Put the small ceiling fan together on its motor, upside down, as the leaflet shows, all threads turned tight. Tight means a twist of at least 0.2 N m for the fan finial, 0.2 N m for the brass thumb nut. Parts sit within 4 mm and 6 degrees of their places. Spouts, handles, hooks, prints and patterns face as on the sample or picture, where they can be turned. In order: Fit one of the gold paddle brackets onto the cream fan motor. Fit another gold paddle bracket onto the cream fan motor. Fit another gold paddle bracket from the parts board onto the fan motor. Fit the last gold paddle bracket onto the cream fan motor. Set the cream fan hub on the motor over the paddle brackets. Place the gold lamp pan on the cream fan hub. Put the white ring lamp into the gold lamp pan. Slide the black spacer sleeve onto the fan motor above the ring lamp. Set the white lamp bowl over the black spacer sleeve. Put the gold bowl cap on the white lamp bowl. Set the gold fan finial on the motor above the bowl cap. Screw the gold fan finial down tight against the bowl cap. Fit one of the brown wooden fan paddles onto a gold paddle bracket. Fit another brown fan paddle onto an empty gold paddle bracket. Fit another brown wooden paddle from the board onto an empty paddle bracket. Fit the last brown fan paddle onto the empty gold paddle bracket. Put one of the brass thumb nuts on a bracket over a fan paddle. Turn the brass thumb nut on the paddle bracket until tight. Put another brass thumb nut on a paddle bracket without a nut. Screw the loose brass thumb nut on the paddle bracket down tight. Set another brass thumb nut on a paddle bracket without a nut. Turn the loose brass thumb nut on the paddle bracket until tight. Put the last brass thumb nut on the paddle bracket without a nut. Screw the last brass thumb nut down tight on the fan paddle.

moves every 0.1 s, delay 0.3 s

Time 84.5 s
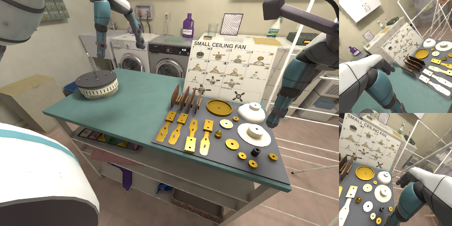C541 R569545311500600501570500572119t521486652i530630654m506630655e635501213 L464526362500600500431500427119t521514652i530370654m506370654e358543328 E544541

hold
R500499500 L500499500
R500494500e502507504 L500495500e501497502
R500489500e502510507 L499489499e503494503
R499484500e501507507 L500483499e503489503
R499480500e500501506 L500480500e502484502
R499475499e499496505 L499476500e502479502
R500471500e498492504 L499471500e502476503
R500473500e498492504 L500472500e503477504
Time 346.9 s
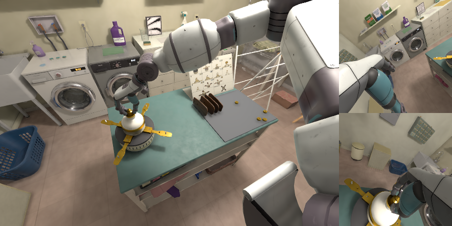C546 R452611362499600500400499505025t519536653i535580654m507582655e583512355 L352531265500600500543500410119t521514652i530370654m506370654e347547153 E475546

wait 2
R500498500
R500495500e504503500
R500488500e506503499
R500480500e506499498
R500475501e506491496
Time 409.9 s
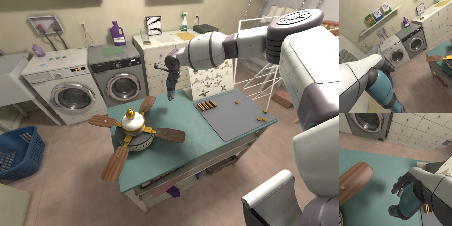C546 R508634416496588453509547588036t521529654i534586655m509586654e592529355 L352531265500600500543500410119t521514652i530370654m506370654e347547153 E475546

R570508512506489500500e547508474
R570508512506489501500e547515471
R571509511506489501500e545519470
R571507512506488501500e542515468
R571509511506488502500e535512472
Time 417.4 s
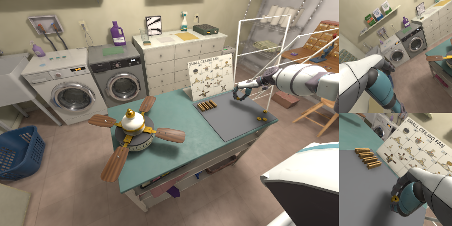C546 R634652437501600501427500568017t521540653i534577654m508577654e643556320 L352531265500600500543500410119t521514652i530370654m506370654e347547153 E475546

R442484463500481501500
R440486462500482501500
R439488461499483501500t500509498e508490490
R438489461499484501500e506491492
R438489462499484501500e503494496
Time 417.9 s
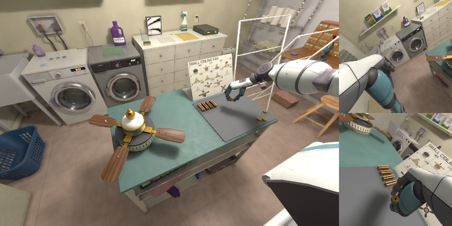C546 R611644423501600502409500543017t521540653i534577654m508577654e650550313 L352531265500600500543500410119t521514652i530370654m506370654e347547153 E475546

R439491461499485501500
R438490461499485501500
R438491461499486501500
R438491461499486501500
R438492461499486501500
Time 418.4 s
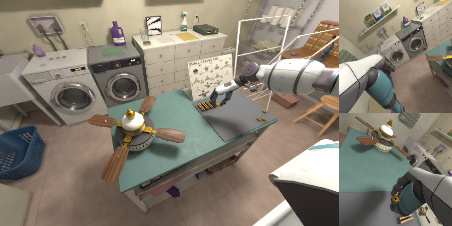C546 R580639404501600502401500517017t521540653i534577654m508577654e653547309 L352531265500600500543500410119t521514652i530370654m506370654e347547153 E475546

R438492461499485501500e489502515
R438492461499485501500e486502519
R438492462500485501500
R439493461500485501500
R439492461500484501500
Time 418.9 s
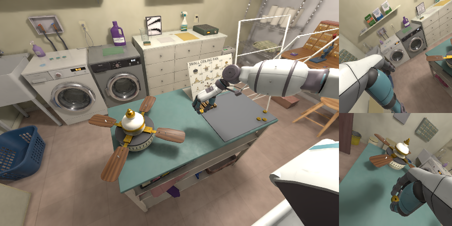C546 R549635385500600502400500491017t521540653i534577654m508577654e650548313 L352531265500600500543500410119t521514652i530370654m506370654e347547153 E475546

R439494461499483501500e470507531
R440495462499482501500e464507534
R443496465500481500500e462507534
R452499470500481500500e463509530
R462501476499482501500e466509525
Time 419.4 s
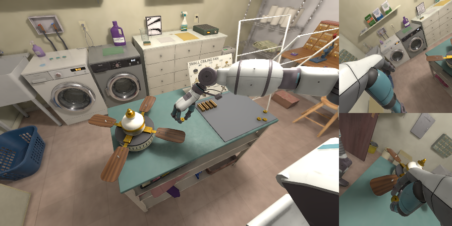C546 R518631365498600502407499464017t521540653i534577654m508578654e639550326 L352531265500600500543500410119t521514652i530370654m506370654e346547153 E475546

R477504486499487501500
R489509492499492501500
R498512497
R500511499
R500507501
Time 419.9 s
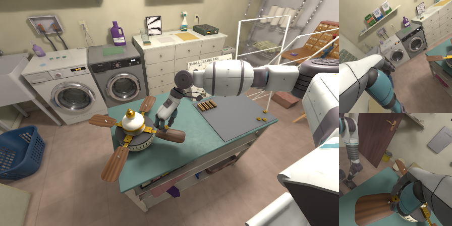C546 R498632353498600501421499439017t521540653i534577654m508578654e622554340 L352531265500600500543500410119t521514652i530370654m506370654e347547153 E475546

hold
R500500500
hold
hold
hold
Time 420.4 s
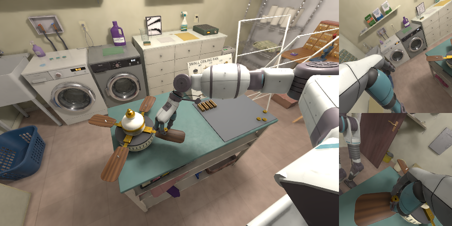C546 R498635353497600500422498438017t521540653i534577654m508577654e620557341 L352531265500600500543500410119t521514652i530370654m506370654e347547153 E475546

Rt499508498m501496499
R500502500501500499500
R500503500502500499500
R500504499
R500504499
R501505500
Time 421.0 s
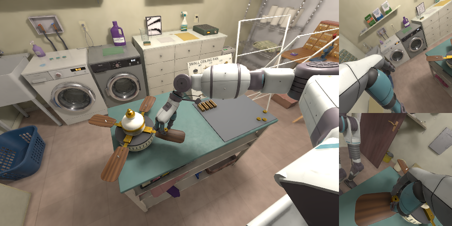C546 R498636353498600501422499438017t520540653i534577654m509578654e620557341 L352531265500600500543500410119t521514652i530370654m506370654e347547153 E475546

R500505500t501509497
R500505500
R500505500
R500505500
R500504500
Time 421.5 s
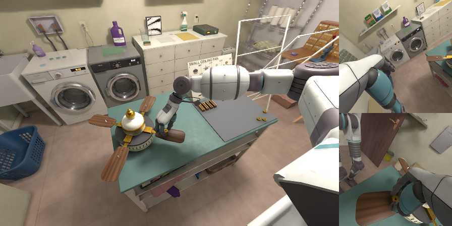C546 R498638353498600502422500438017t520540653i534577654m510578655e620557341 L352531265500600500543500410119t521514652i530370654m506370654e347547153 E475546

hold
hold
R500501500500504500500t502511497i499494498m499494497
R500500500500510499500t503519494i498490497m499490496
R500500500499520499500t504525492i498488497m499488495e513493493
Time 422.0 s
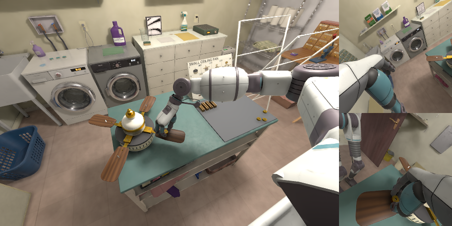C546 R498640353498600502422500438017t520540653i534577654m510578655e620558341 L352531265500600500543500410119t521514652i530370654m506370654e347547153 E475546

R500500500499528500500
R500500500500532500500i498488496
R500500499500533500500
R500500499500533500500
R500500499500532501500
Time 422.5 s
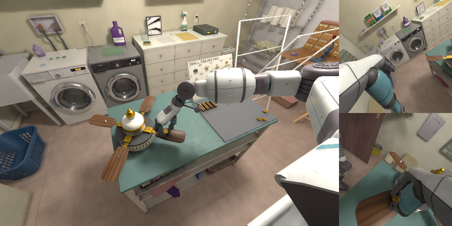C546 R498640352500600501407500464015t521541653i534577655m509577654e624556338 L352531265500600500543500410119t521514652i530370654m506370654e347547153 E475546

R500501499500531500500
R500501499501531500500
R500501499501532500500
R500500499501534500500
R499500499501535500500
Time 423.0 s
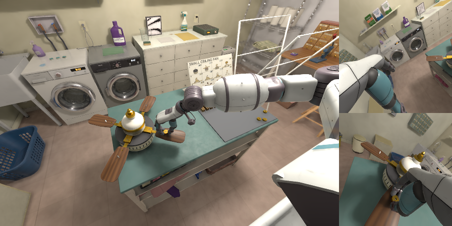C546 R498640352500600500402500520015t521541653i534576654m509577654e631555332 L352531265500600500543500410119t521514652i530370654m506370654e347547153 E475546

R499501499501539500500
R499500499501545500500
R498500500500549500500e465528519
R498500500500551499500
R498500500501551498500
